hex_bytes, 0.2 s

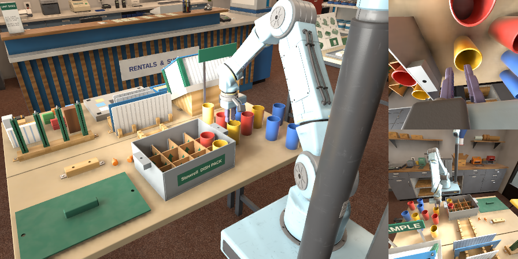R 121 536 1017, 1 100 0, 81 -1 58, 19. Base. Camera 661, -1 50 87, 100 3 0

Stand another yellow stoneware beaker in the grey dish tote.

80180386F800800800BB2800800800
